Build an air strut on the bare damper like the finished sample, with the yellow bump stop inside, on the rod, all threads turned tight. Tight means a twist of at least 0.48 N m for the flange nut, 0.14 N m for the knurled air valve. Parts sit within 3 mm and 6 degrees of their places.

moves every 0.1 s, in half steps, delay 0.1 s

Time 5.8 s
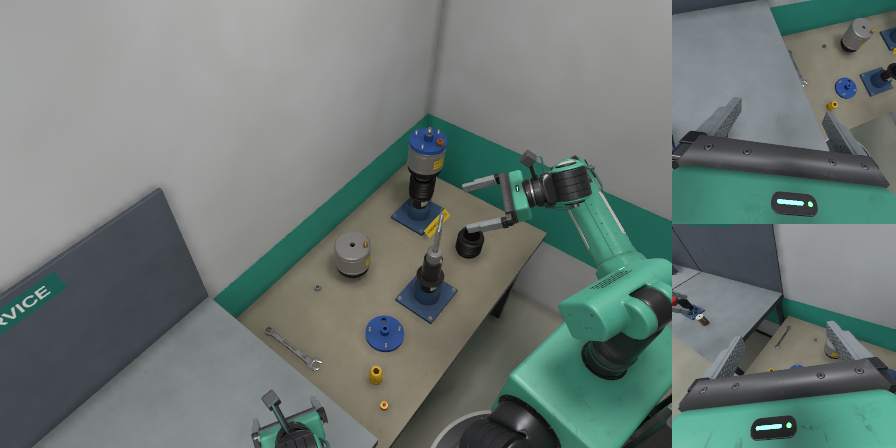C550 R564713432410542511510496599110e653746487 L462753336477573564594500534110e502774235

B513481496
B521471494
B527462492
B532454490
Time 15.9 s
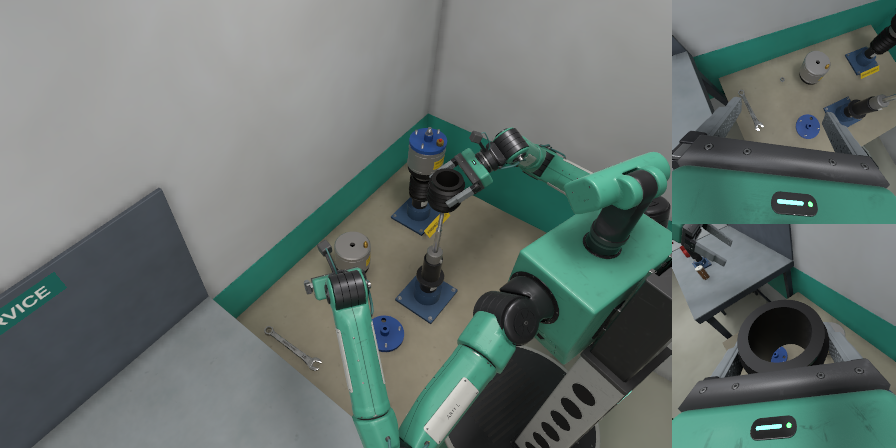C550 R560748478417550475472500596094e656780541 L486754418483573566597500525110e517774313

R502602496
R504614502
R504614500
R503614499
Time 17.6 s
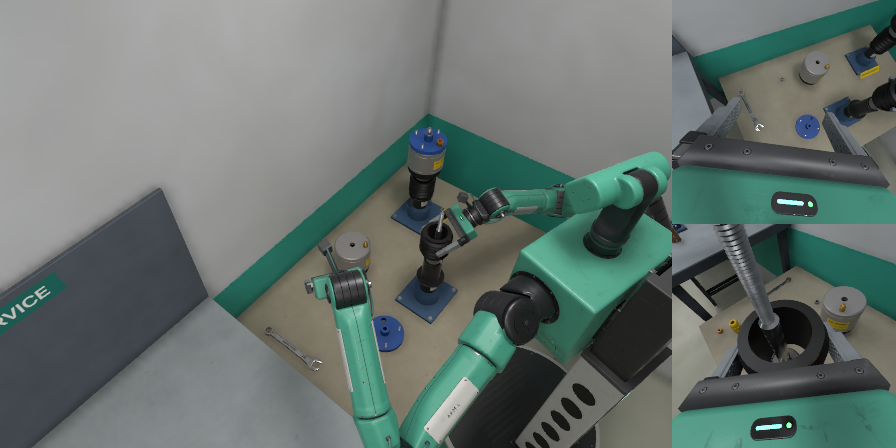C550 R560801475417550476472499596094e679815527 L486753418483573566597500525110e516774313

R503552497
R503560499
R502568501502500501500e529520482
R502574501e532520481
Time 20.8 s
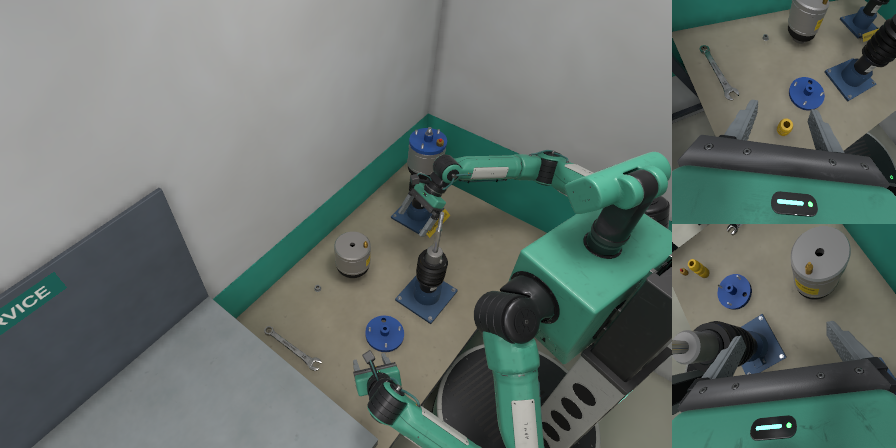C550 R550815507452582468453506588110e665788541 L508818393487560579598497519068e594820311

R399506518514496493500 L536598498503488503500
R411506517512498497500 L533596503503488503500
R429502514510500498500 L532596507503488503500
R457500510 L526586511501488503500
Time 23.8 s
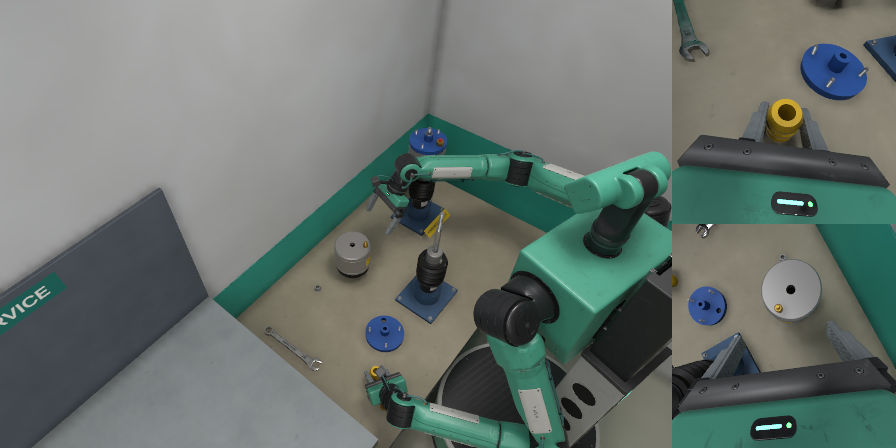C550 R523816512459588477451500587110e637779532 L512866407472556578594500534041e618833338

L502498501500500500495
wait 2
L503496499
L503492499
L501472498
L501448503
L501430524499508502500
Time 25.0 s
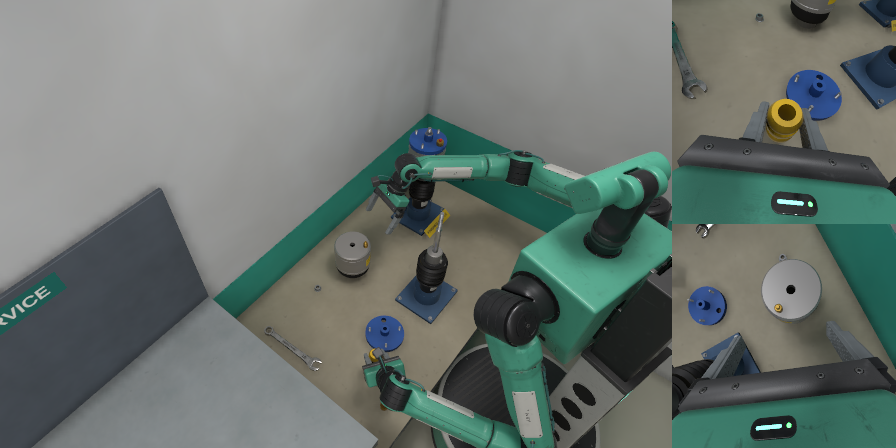C550 R523817512459588477451500587110e637779532 L512849415481557580597500523040e608835334

L518422581503536499500
L521420578501538498500e378516516
L526418576500538500500e374512527
L531416572502538501500
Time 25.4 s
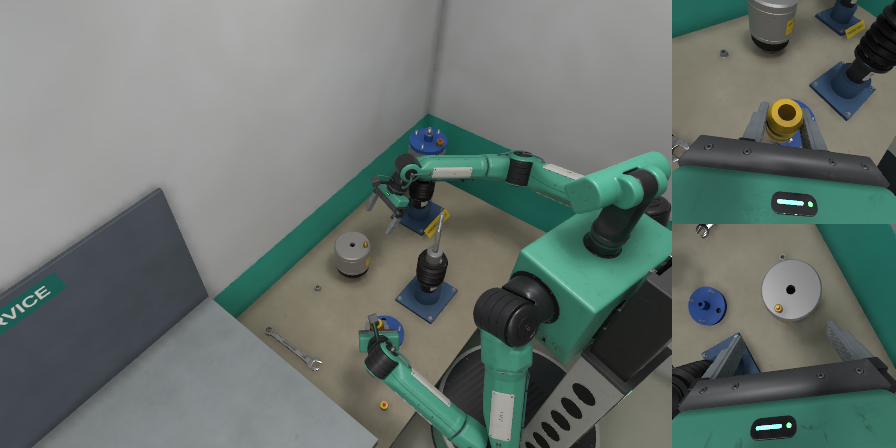C550 R523816512459588477451500587110e637778532 L516833432503556583600500497040e585838335

L537414568503538499500
L541412563503536499500
L546410556502536501500
L551410550502536501500e384482564
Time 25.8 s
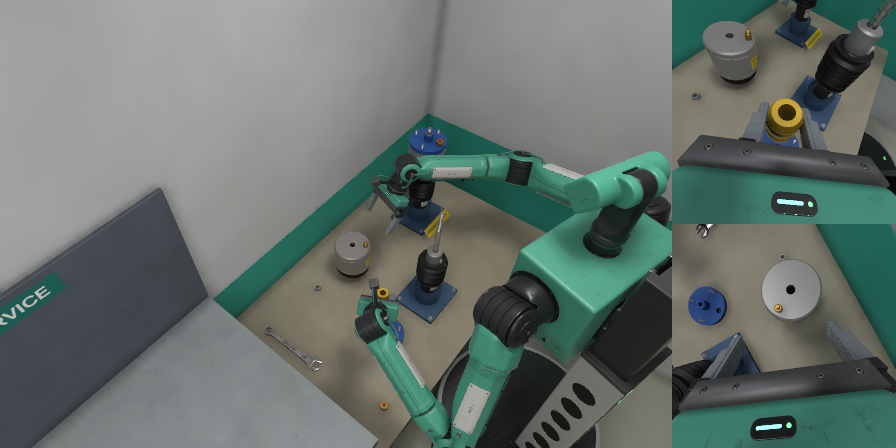C550 R523817512459588477451500587110e638778532 L523816446525556579596500470040e558838343

L552408546503536499500e389478573
L555406539503534499500e398472578
L560404534501532498500e402464583
L563406526501530498500e412460585
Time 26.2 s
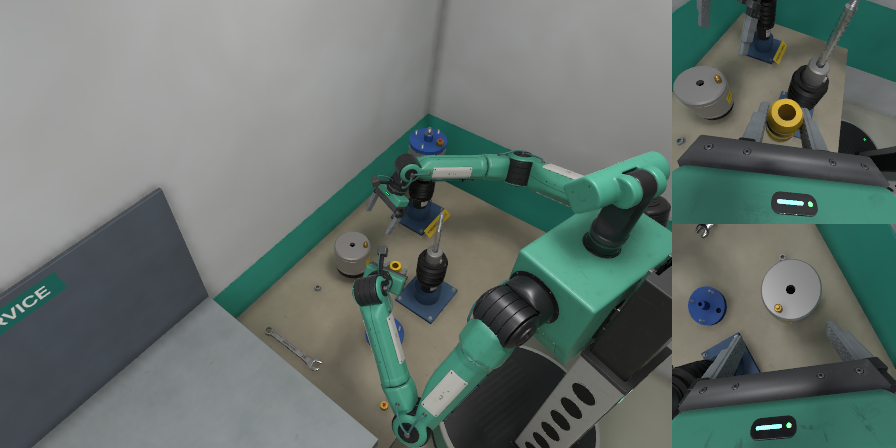C550 R523817512459588477451500587110e638779532 L534797456544556570585500447040e535833357

L567406522503530499500e420456588
L567406515503526499500e429454592
L564408512502524501500e437452593
L554424510502518501500
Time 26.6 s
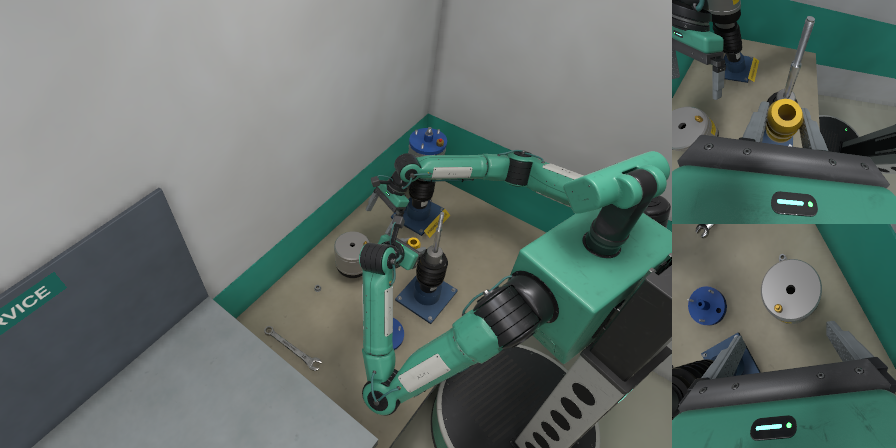C550 R523817512459588477451500587110e638779532 L547778460557557559572500431040e517824375

L540442508501510498500
L522468505501504498500
hold
hold
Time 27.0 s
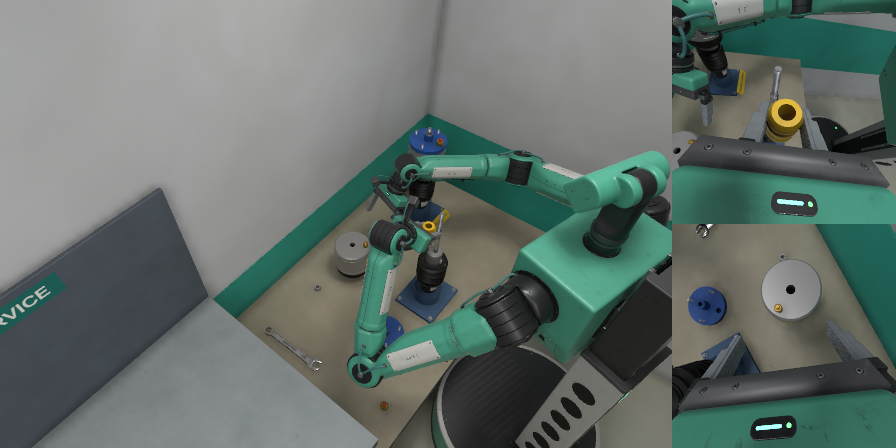C550 R523817512459588476451500587110e638778532 L555766462562557554566500425040e509816387

L503498499
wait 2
L504498500
hold
L504498502
hold
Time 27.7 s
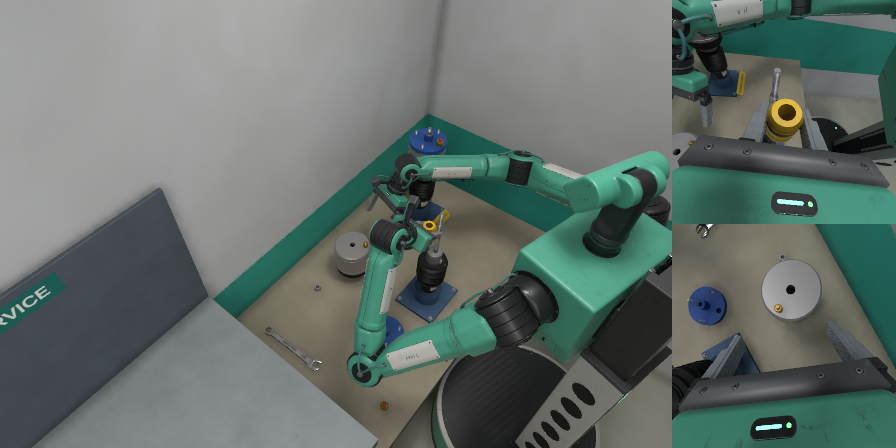C550 R523816512459588477451500587110e638778532 L555766462562556554566500425040e509816388

hold
hold
L510474508
L518450519
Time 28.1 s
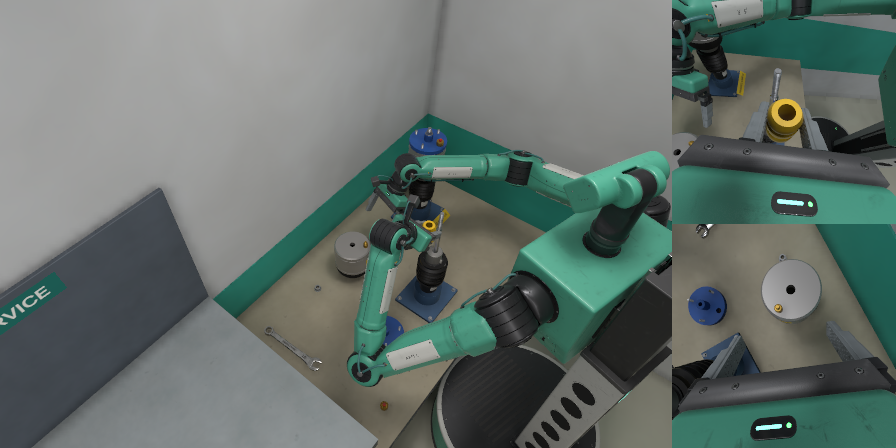C550 R523817512459588477451500587110e638778532 L555766462562556554566500425040e509816388

L529438534501500503500
L537442546501500503500
L545456554501500503500e494460591
L544476555e508478579
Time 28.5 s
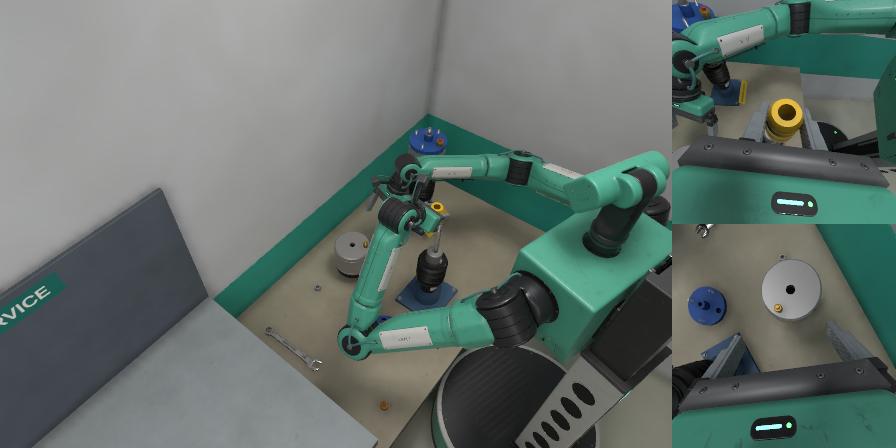C550 R523817512459588476451500587110e638778532 L561754470561557554566501425040e504806402

L534500543
L522520525500500500500
L511530509
L506528500
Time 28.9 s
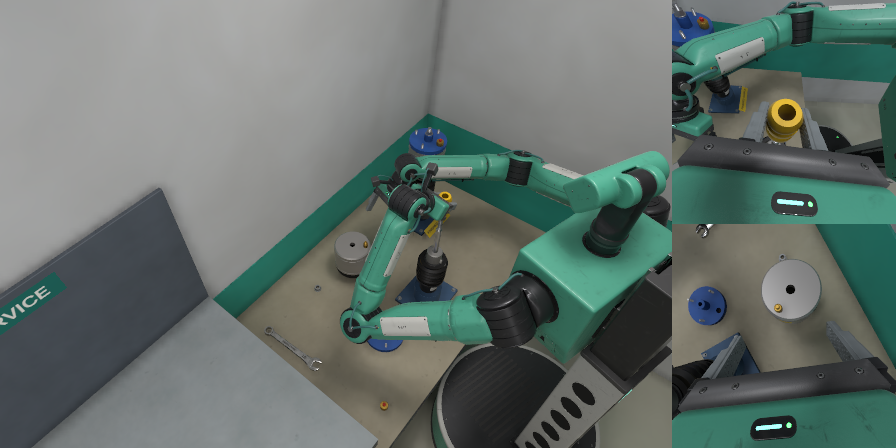C550 R523816512459588476451500587110e638779532 L567756478561558554566501425040e506805412

L503518499
hold
hold
hold
L503524499
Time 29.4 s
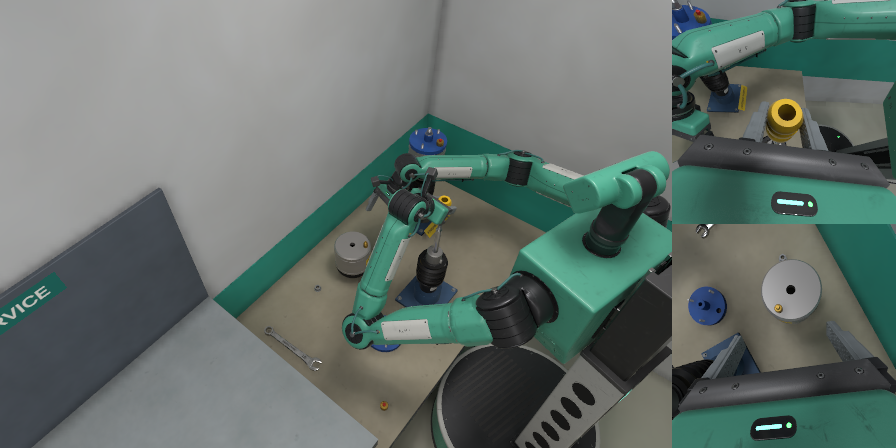C550 R523816512459588476451500587110e638779532 L567759478561558554566501425040e507808410

L503554499
L503578497e533560442
L503588497e539562434
L505592498e541558428
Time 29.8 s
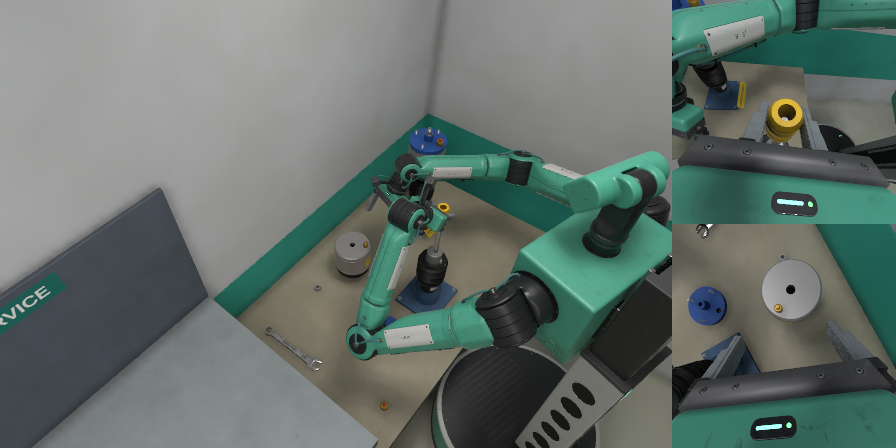C550 R523816512459588476451500587110e638779532 L567769478561557554566501425040e510815403

L503594499e541550428
L503594499
L503592499
L505576498
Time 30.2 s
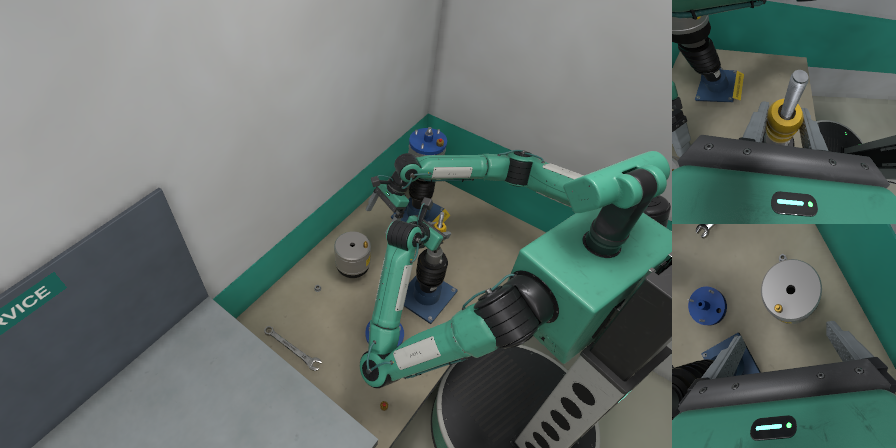C550 R523817512459588476451500587110e638779532 L567789478561557554566501425040e519826387

L505558498
L505530498
hold
hold
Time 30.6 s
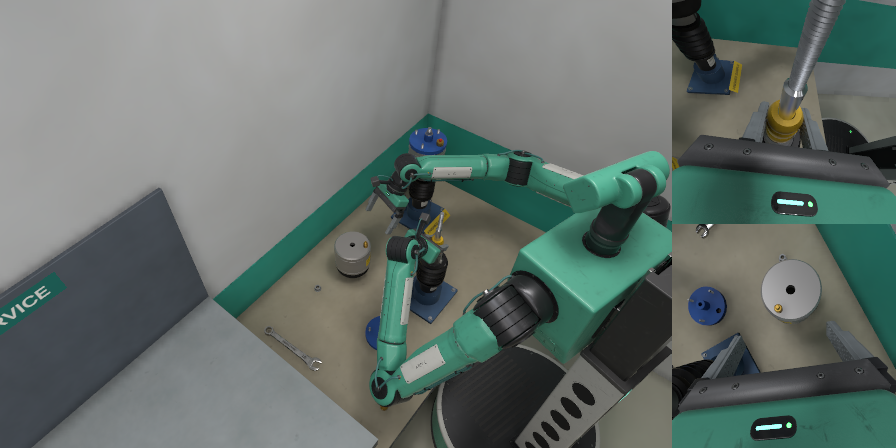C550 R523816512459588476451500587110e638778532 L567801478561557555566501425041e524830378

L504502500
L504502500499500502526
hold
hold
L503496499
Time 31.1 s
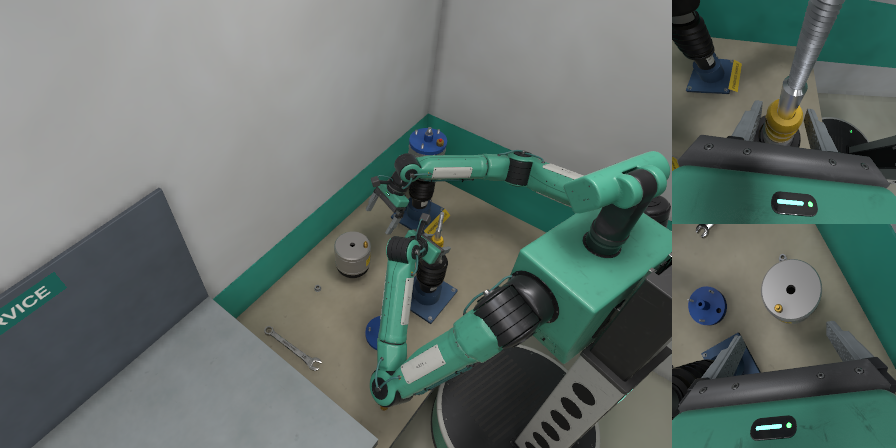C550 R523817512459588476451500587110e638779532 L567802478561558554566501425067e524830377

R503496499502500501487 L500496496
L484492482e497496486
R503498499500500500500 L466488468
L454480459
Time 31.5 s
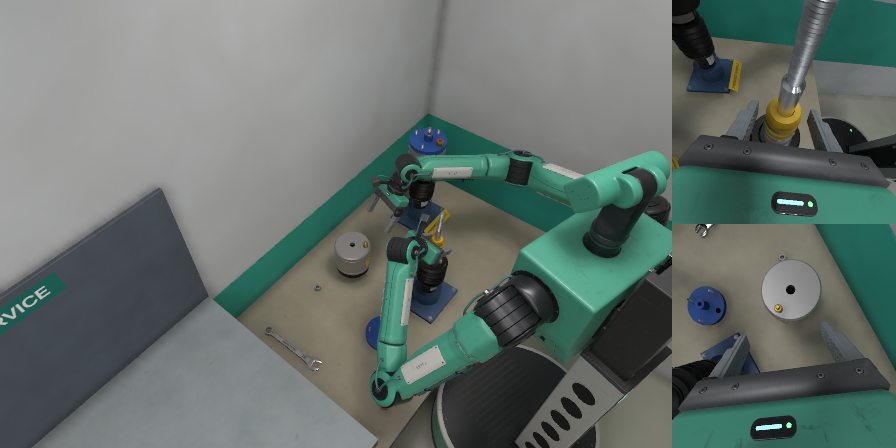C550 R523816512459588477451500587097e638778532 L566802477561558554566501425066e524830376

L449476461
R500504504 L440488488497500501500
R496512509502500501500 L429510518497500503500
R493518510503498499500 L421526538494500504500e481488525
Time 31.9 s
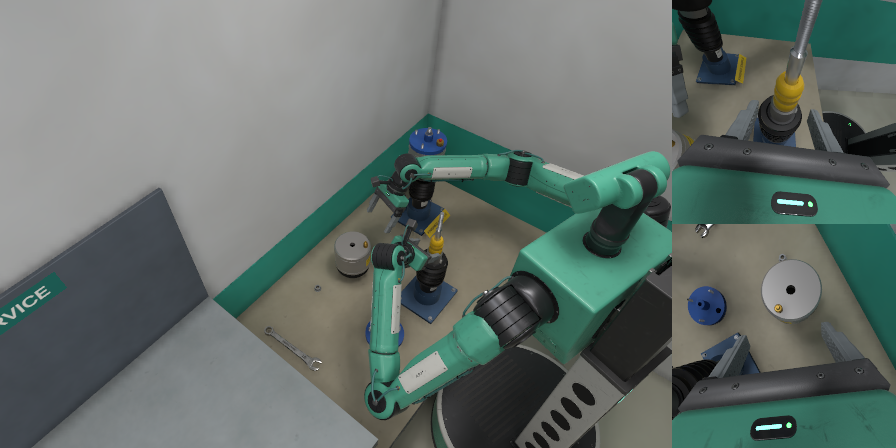C550 R523816512459588477451500587097e637779532 L556798470561558554566501425066e520825368

R494520510504498500500 L414532544493498506531e480488533
R492520508 L412534543492498508500e478484536
R492518508502498501500 L413538542491500511500e475480539
R491516505503496499500 L411540541489502511500e473476543
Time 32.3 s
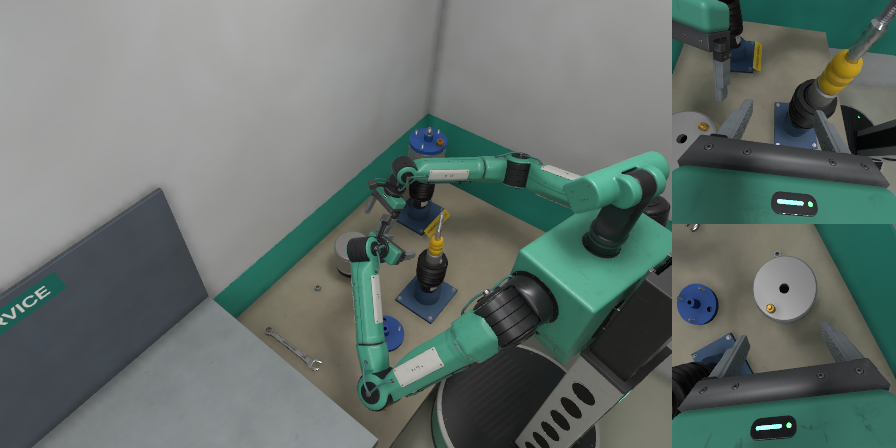C550 R521821514459589478450498587097e636780531 L539803478559562552567500425081e515823374

R491518505503496499500 L411542541488502512500e474474546
R491518505500496500500 L410544538487502514500e476474546
R492516503500496500500 L412544534489504515500
R491516501500494500500 L412548533489506517500
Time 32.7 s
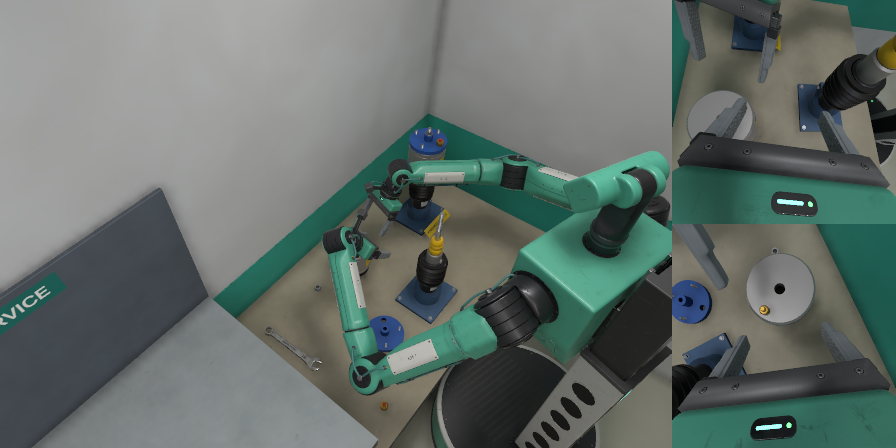C550 R519825516461589478447498585097e633780528 L516813488554571545565499424097e510817383

R490516498500494500500 L411550530486506518500
R491520496499494497500 L414558524484508522500
R488522493499494497500 L422562521486508522500
R489526491498494499500 L448560515489508517500
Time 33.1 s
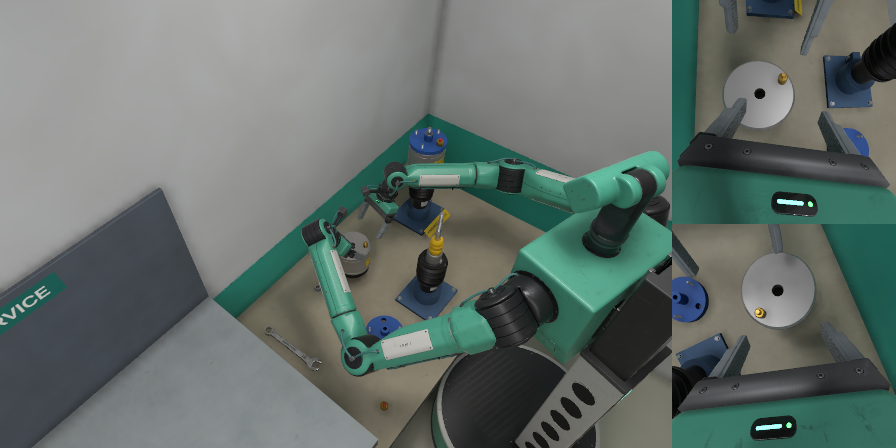C550 R516830516462589476444499583097e630781525 L497824494547581536562499421097e505811393

R492524492498496499500 L475550509493506512500e504500528
R498514495 L494528504
hold
L503498499
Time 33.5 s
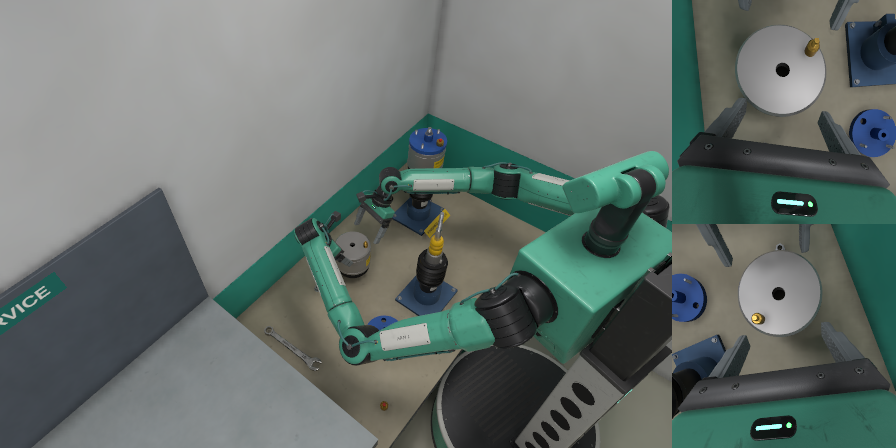C550 R514835514464590474441500581097e626783522 L489835496541587529558500419097e505809398

hold
R503502499 L502500501
R503516499 L496504505
R501534498 L492512508499500502500
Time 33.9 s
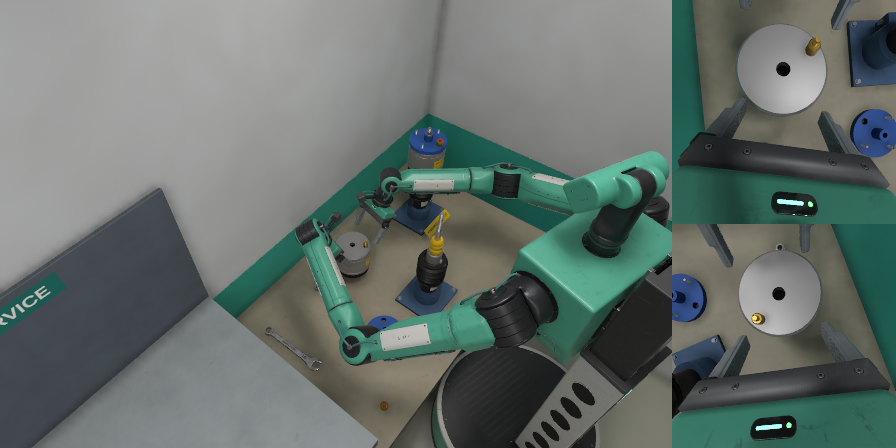C550 R514835514464590474441500581097e626783522 L489835496540587529558500419097e505809398

R501552498 L492532508
R499560497 L498550506
R501558498 L504552502
R501544498 L506542500
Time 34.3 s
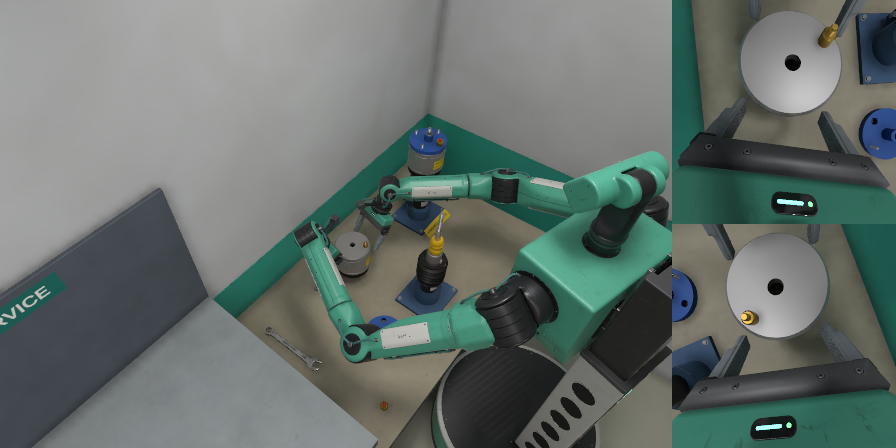C550 R514845514464590473441501581097e625787519 L487842498540587529558500419097e506810399

R496522494 L511522505
R488506488 L518506510
R484496487 L521496513
R486496487 L519496510
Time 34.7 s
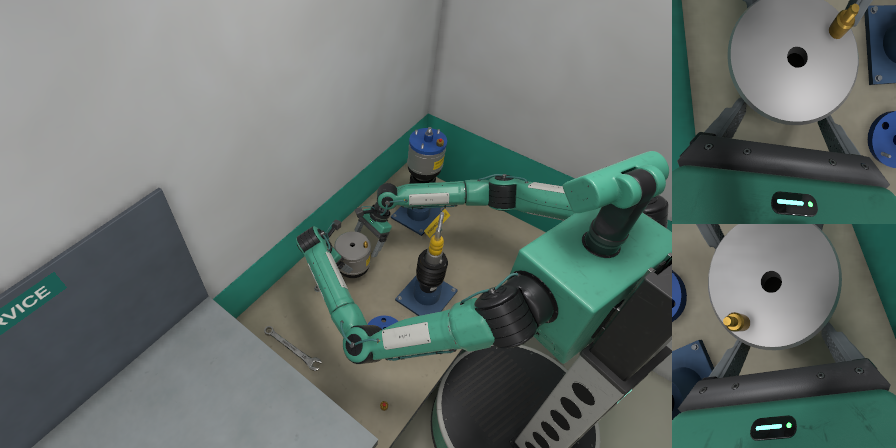C550 R512852513464590473441500581097e623789515 L488848499540587529559500419097e507812400

L519498510
hold
R490494487
hold
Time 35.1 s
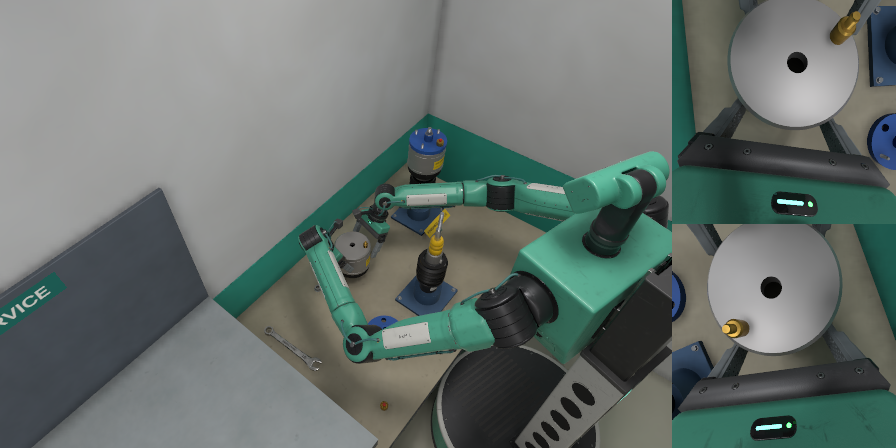C550 R511852513466590474441501581099e621788514 L489848500538588528559500420099e507812400

R490490487 L518494508
R490470487 L518474510e505502513
R491444485 L520446509
R503414484 L528416505
R515398480 L540402504
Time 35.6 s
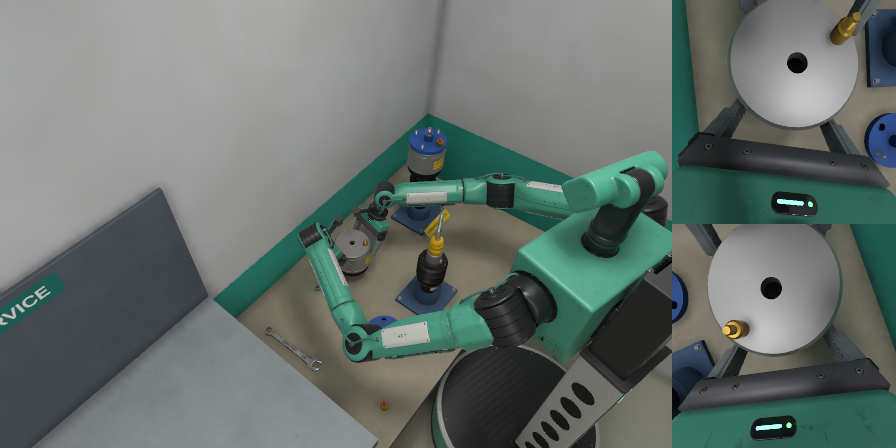C550 R511848513466591475441501581099e622786516 L489844500538588528559500420100e507811400

R527392477 L551396502
R539394475 L560396501504504495500
R546396474496502505500e541480541 L567398500e485474505
R550396473 L570400499504504495500e474460500
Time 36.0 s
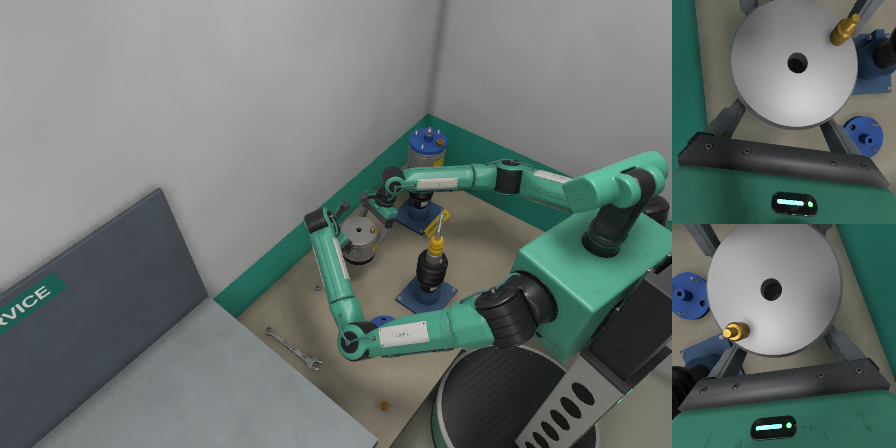C550 R518829512466591476442500582100e630780526 L496824499538588527559500419100e504807400

R553398472496500505500 L572402500503506497500e472454504
R553400472496500505500 L572404500e475452509
R557402474496500505500 L574402501506506496500e479454515
R557402474496500505500 L575404501506506496500e479450519
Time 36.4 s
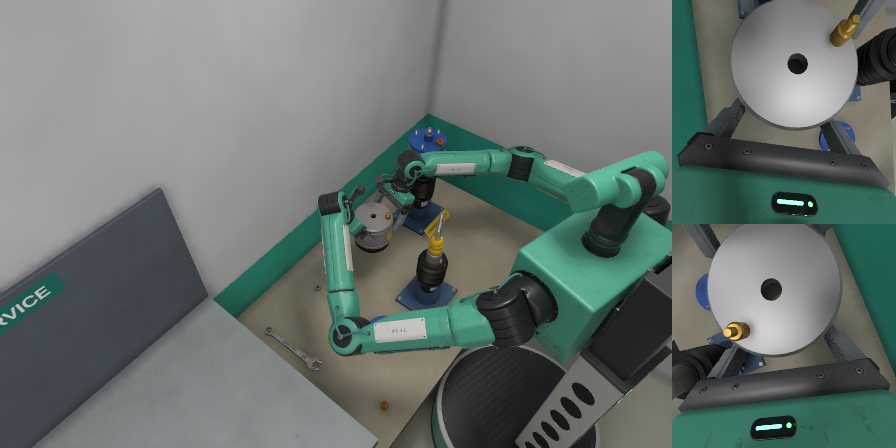C550 R530810509465591477445500584100e640774535 L508806497539588526557499418101e498797399

R558404475496500505500 L575406503504506495500e481448525
R560404475496502505500 L574404505503508497500e481442529
R559406477496502505500 L576406506503508497500e485442535
R557408478496500505500 L573408507504506495500e489444537
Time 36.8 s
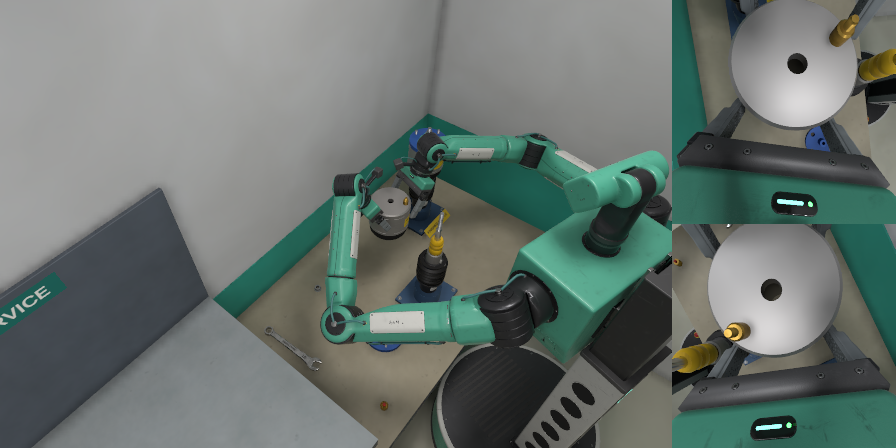C550 R543791508463590478449500586100e649767541 L521787496540588525553499415101e493786402

R547422481497498503500 L562422507504506495500e491446531
R534440482498498504500 L549440508
R516464483 L532466507
R503482484
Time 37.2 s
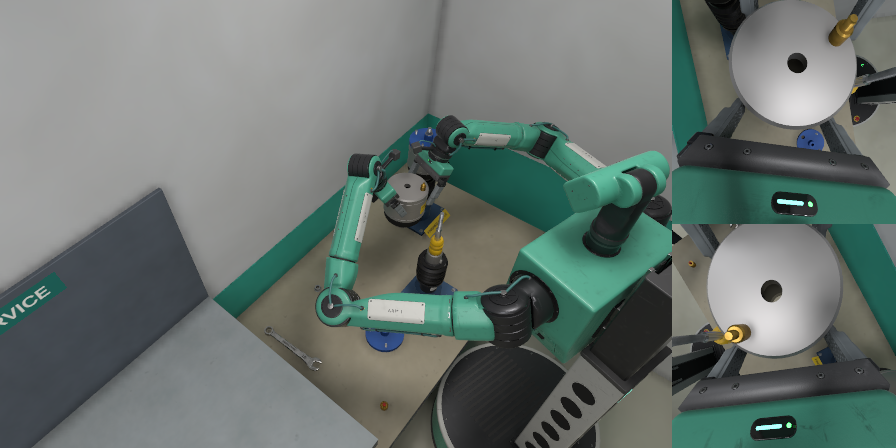C550 R553777507463591480453500588100e655760545 L532772496541588523549499413101e490774407

R496492483496494505500
hold
R496488483 L515490506
R497464481 L515468506
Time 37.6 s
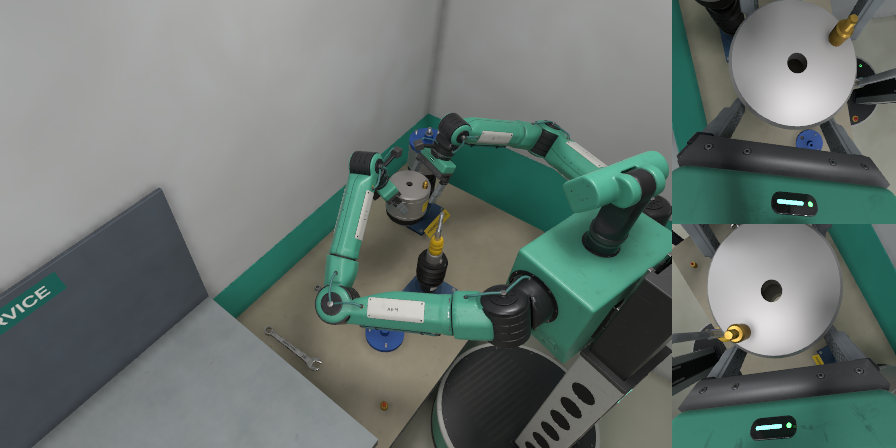C550 R554775507463591480453500588100e656760545 L532771496542588523549499413101e491774408

R497436477498494504500 L517440505504500495500e496466514
R502410468499496502500 L522414499507500494500e492444510
R509396458 L529400488505500493500e493438512
R517392449498496504500 L537396479505500493500e492432503
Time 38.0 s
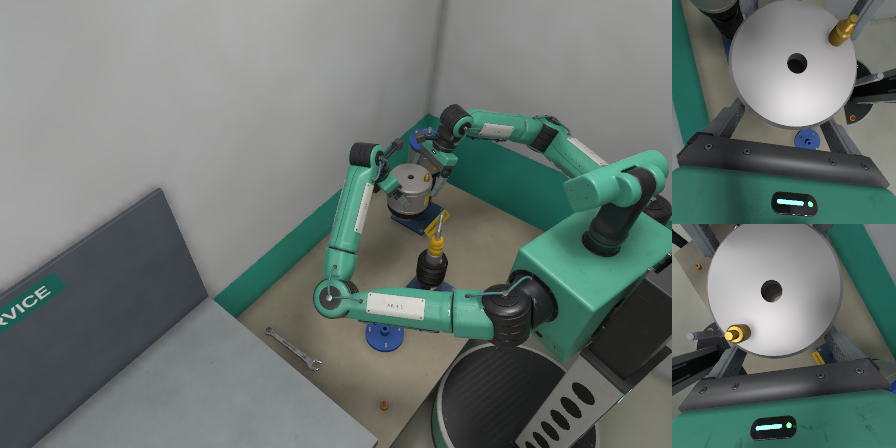C550 R555765506464591481454500589100e653753544 L533761495543588523548499412101e489767409

R527396442 L546398474505500493500e495436502
R537406433496496505500 L554408464505500493500
R545418424496496505500 L562418457504500495500
R554432414497496503500 L568434446504500495500
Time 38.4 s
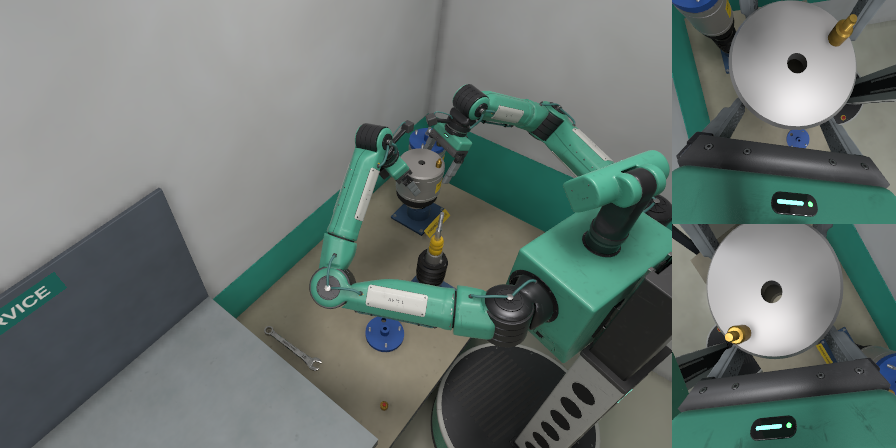C550 R561745498465592482456500590100e652740543 L539742487545587522546499411101e488753409

R558450409498496504500 L572452441504500495500
R550484417498496504500 L565484449505500493500
R538518431496496505500 L552516463503502493500
R519556454496502505500 L533556488502508494500
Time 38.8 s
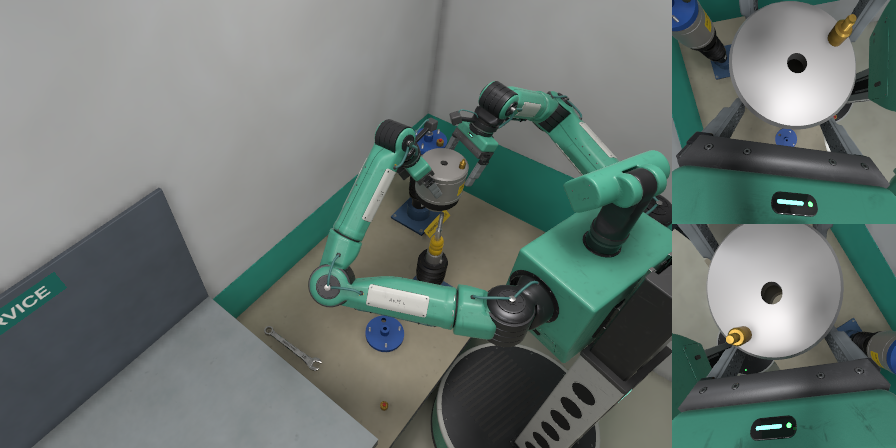C550 R572736484464592485459500591101e653732542 L551733473546586522543500410101e487749407

R506584470496510505500 L518586508502516494500
R499598478496516505500 L513602516502522494500
R497602477498518506500 L513606514502524494500
R497600477500518506500 L514602513502522496505e505560489
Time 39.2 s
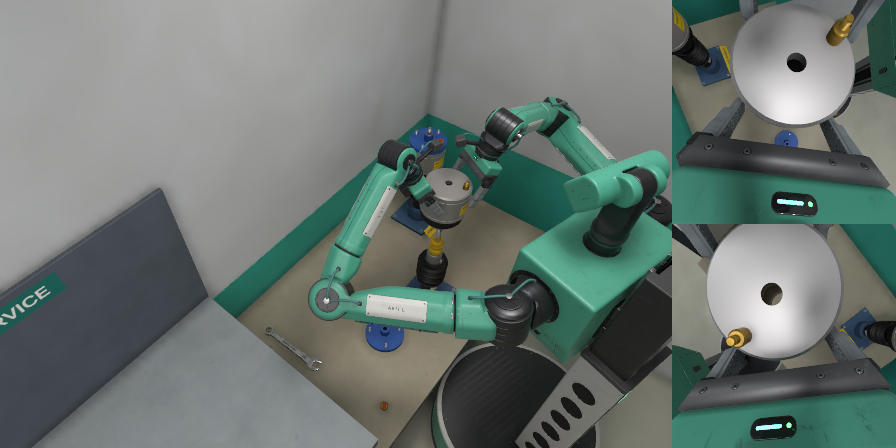C550 R575752479463592488471501596101e655739544 L553749472549586516531499405102e487759403

R496594479500516506500 L515596511502520496500
R494576482498510506500 L516580509500516496500
R493554486500506506500 L516560509500510496500
R495552487498502504500 L518556508501506498500
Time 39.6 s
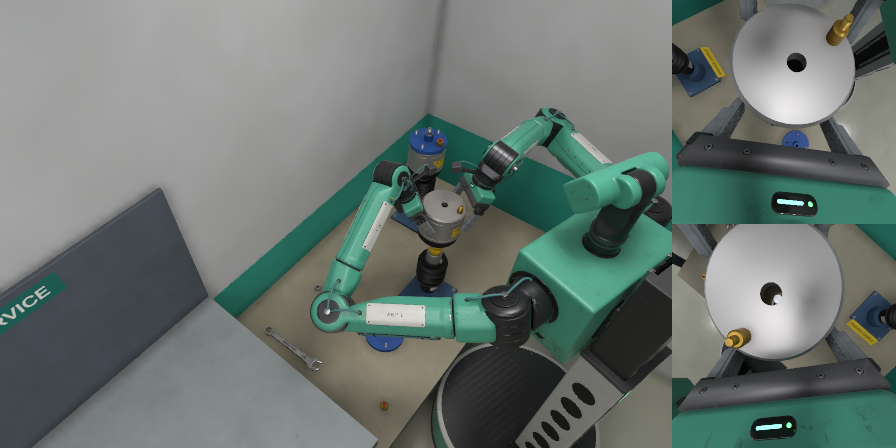C550 R576771477461592495486500599101e655749545 L552768473551585508516499401102e488770400

R493542491498500506500 L518544508502502496500
R494520489497498507500 L517522505502500494500
L518506503
R491492490
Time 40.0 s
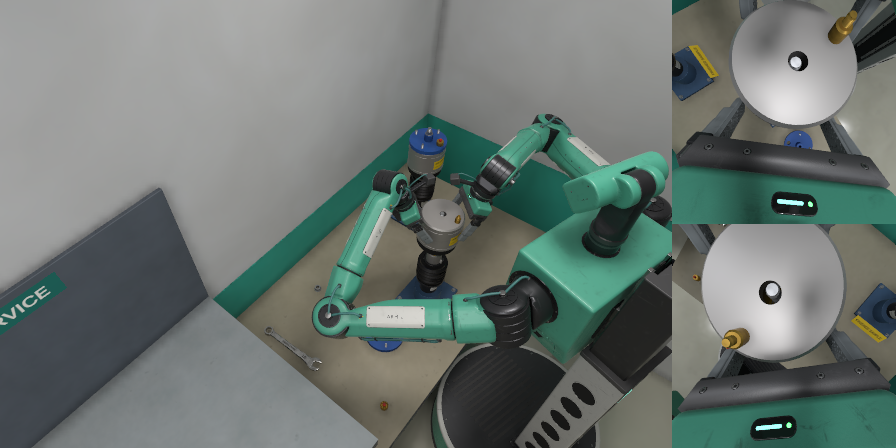C550 R576781476462592496489500599101e656754545 L553778474551586504511498401101e488774399

hold
R490494492 L517502507
R490506493498498504500 L518514508502498494500
R490518493497498501500 L520526509502500490500
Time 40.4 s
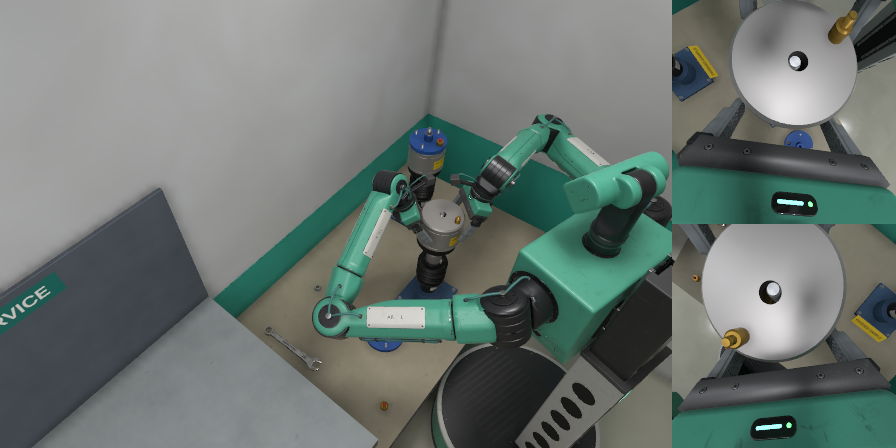C550 R576781476462592496490500599101e655754545 L553778474551586504511499401101e488774398

R488528493497498503500 L521536507502500490500
R488532493496498505500 L519540506501500492500
R488530493498498506500 L522538505501500492500
R488528493 L522532505
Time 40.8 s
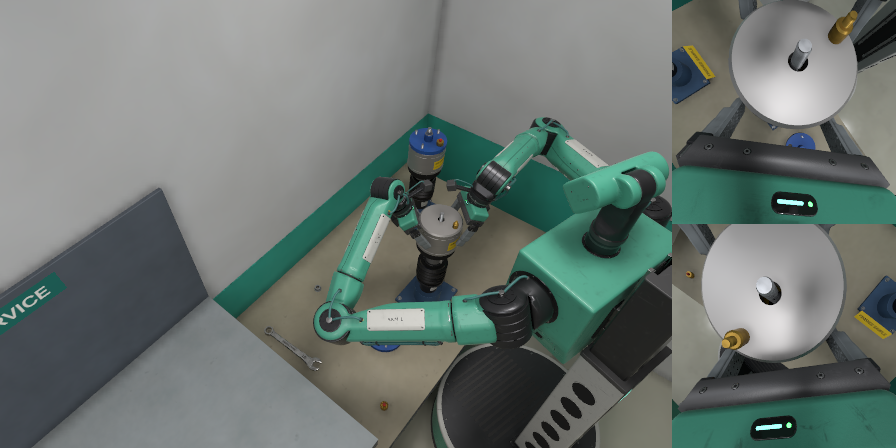C550 R576788476465594496491501600101e655758545 L552785475553585503509498400102e489778397

R488522493 L523526503
R489518491 L523522503
R489516491 L523522503
R488514493 L523520503
